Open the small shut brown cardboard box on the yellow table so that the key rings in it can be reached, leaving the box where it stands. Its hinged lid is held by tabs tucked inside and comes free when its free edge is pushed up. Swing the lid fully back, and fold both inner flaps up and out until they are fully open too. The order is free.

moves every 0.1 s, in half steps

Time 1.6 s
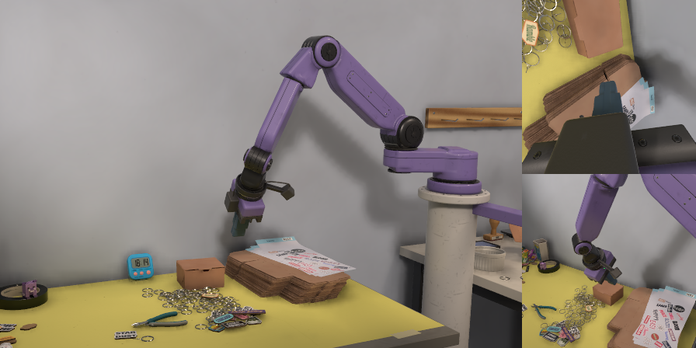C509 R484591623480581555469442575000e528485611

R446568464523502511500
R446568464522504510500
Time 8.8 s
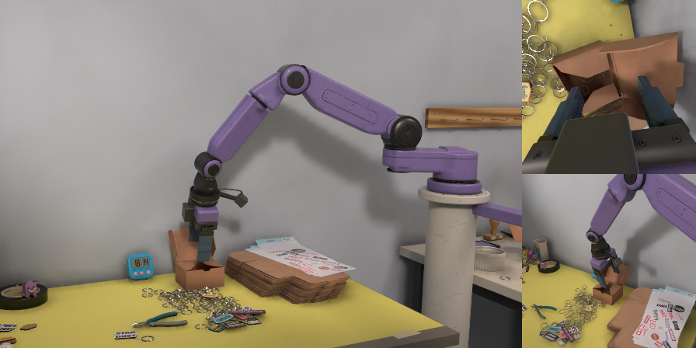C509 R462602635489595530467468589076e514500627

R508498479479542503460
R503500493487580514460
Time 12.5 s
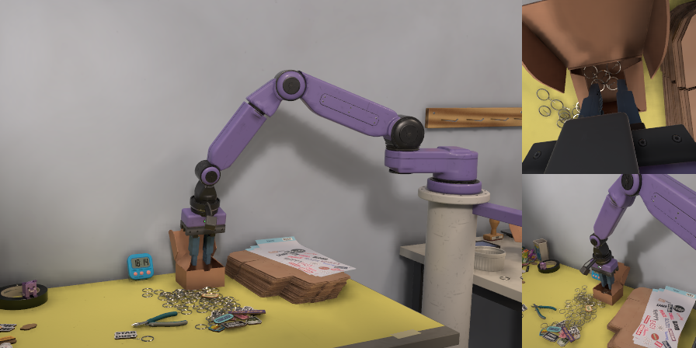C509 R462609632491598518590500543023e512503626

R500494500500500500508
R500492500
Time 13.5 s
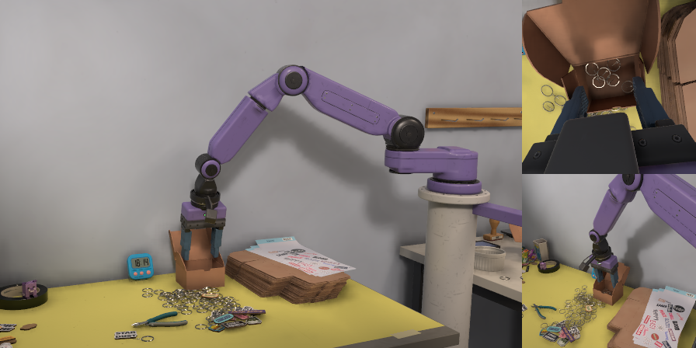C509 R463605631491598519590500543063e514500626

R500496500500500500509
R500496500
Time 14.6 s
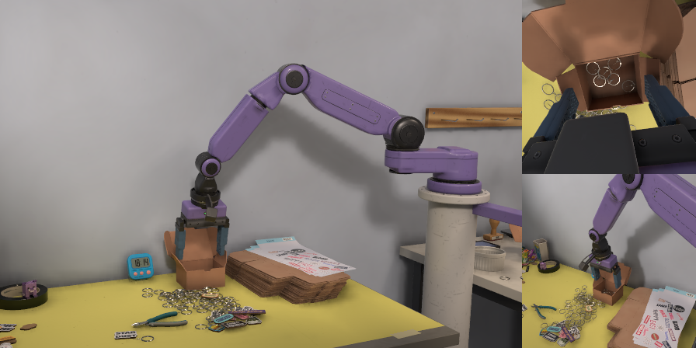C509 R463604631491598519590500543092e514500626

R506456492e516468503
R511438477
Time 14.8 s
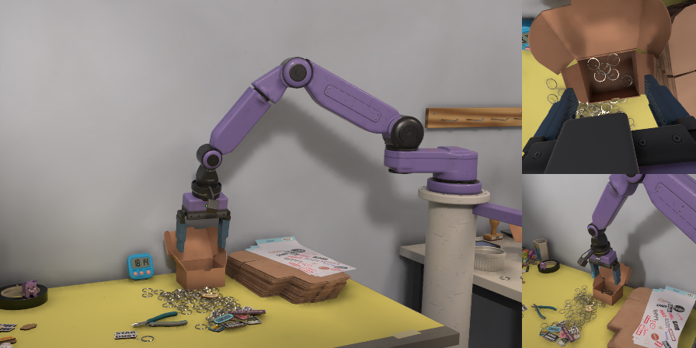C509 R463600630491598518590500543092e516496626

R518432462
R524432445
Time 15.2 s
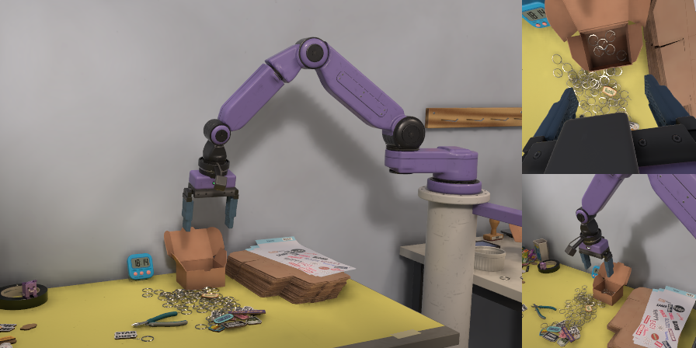C509 R469583618491598518590500543092e524485621

R517466464
R509484482
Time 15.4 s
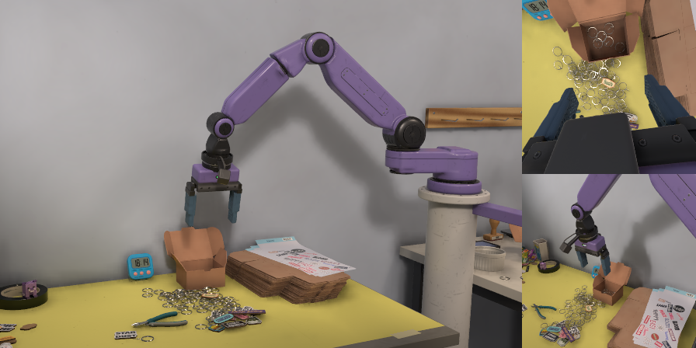C509 R470580614491598519590500543092e526483619

hold
hold
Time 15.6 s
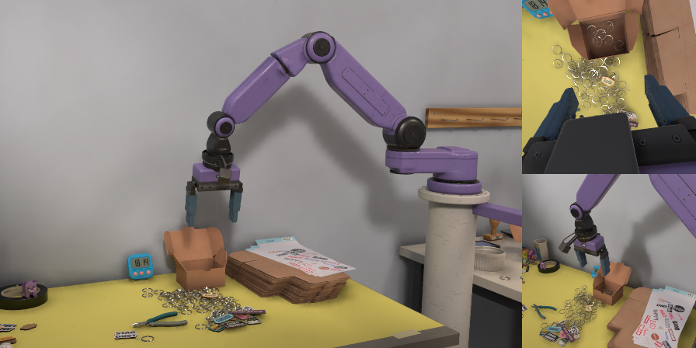C509 R471580614491598519590500543092e527482618

hold
hold
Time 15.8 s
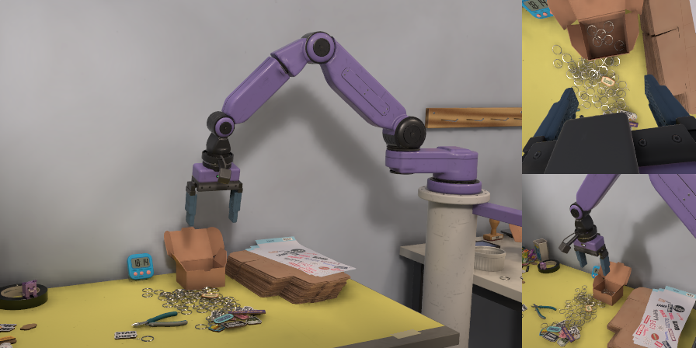C509 R471580614491598519590500543092e527482618

hold
hold
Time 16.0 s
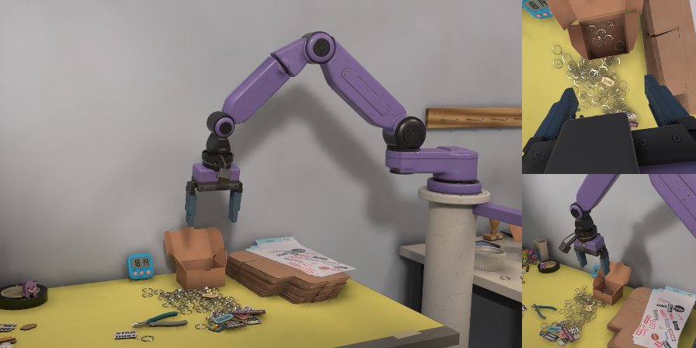C509 R471580614491598519590500543092e527482618

hold
hold
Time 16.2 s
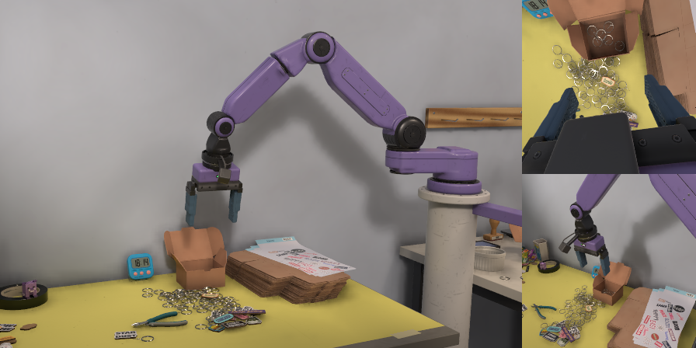C509 R471580614491598519590500543092e526482618

done
